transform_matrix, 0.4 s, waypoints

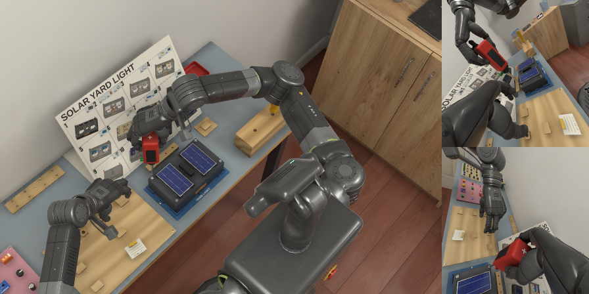R 463 -5 1084, -2 1 -100, 64 77 0, 35, tips 16 19 124, 22 70 125, 5 69 124, -10 43 56, -22 41 51. L 434 150 986, 3 -13 -99, -20 97 -14, 64, tips 15 -7 125, 24 -86 126, 7 -87 125, -10 -40 66, -22 -39 60. Base. Camera -116 462 2347, 30 -41 -86, -73 -68 6
right matrix: -0.768 0.640 -0.018 0.463 0.640 0.768 0.015 -0.005 0.023 0.000 -1.000 1.084; gripper: 0.035; thumb: 0.016 0.019 0.124; index: 0.022 0.070 0.125; middle: 0.005 0.069 0.124; ring: -0.010 0.043 0.056; little: -0.022 0.041 0.051
left matrix: -0.979 -0.202 0.031 0.434 -0.204 0.970 -0.134 0.150 -0.003 -0.138 -0.990 0.986; gripper: 0.064; thumb: 0.015 -0.007 0.125; index: 0.024 -0.086 0.126; middle: 0.007 -0.087 0.125; ring: -0.010 -0.040 0.066; little: -0.022 -0.039 0.060
base: 0.000 0.000 0.000

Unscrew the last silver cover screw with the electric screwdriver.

right matrix: -0.768 0.641 -0.013 0.468 0.640 0.768 0.017 -0.004 0.021 0.005 -1.000 1.072; gripper: 0.020; thumb: 0.021 0.066 0.104; index: 0.020 0.045 0.116; middle: 0.005 0.047 0.115
left matrix: -0.979 -0.202 0.030 0.433 -0.204 0.970 -0.134 0.150 -0.002 -0.138 -0.990 0.986; thumb: 0.015 -0.008 0.125; index: 0.024 -0.085 0.126; little: -0.021 -0.039 0.059
